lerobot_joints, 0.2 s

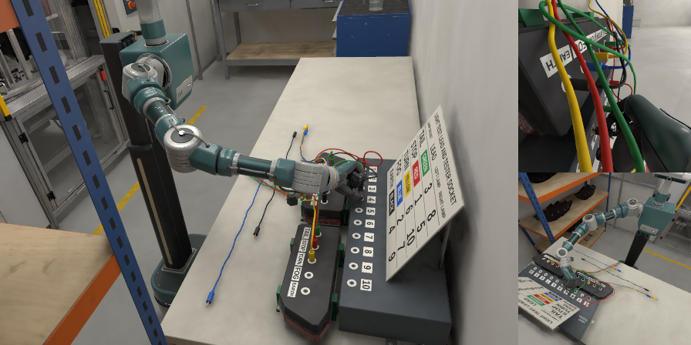R joints 70 45 -74 48 139 -49 -137, 751 -287 102, 77 10 -63, -7 100 7, 0, tips 16 36 106, 18 58 107, 6 45 63, -10 43 56, -22 42 51. Torso joints 714. Base. Camera 776 -1198 788, -28 79 -55, 96 27 -10
{"j1.pos": 69.9, "j2.pos": 45.5, "j3.pos": -73.8, "j4.pos": 47.9, "j5.pos": 138.9, "j6.pos": -49.5, "j7.pos": -136.9, "grip.pos": 0, "thumb_x.pos": 16.2, "thumb_y.pos": 36.1, "thumb_z.pos": 105.6, "index_x.pos": 18.4, "index_y.pos": 57.6, "index_z.pos": 107.1, "middle_x.pos": 6.3, "middle_y.pos": 45.4, "middle_z.pos": 62.9, "ring_x.pos": -10.2, "ring_y.pos": 43.1, "ring_z.pos": 56.2, "little_x.pos": -21.9, "little_y.pos": 42.4, "little_z.pos": 50.8, "t1.pos": 713.5, "forward.pos": 0.0, "left.pos": 0.0, "turn_left.pos": 0.0}

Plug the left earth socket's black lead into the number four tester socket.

{"j1.pos": 69.3, "j2.pos": 44.8, "j3.pos": -73.6, "j4.pos": 46.8, "j5.pos": 139.0, "j6.pos": -49.8, "j7.pos": -137.7, "grip.pos": 0, "thumb_x.pos": 20.1, "thumb_y.pos": 53.3, "thumb_z.pos": 96.0, "index_x.pos": 22.3, "index_y.pos": 41.7, "index_z.pos": 97.5, "middle_x.pos": 6.3, "middle_y.pos": 44.6, "middle_z.pos": 62.6, "ring_x.pos": -10.6, "ring_y.pos": 43.7, "ring_z.pos": 55.5, "little_x.pos": -21.6, "little_y.pos": 41.9, "little_z.pos": 50.4, "t1.pos": 713.3, "forward.pos": 0.0, "left.pos": 0.0, "turn_left.pos": 0.0}
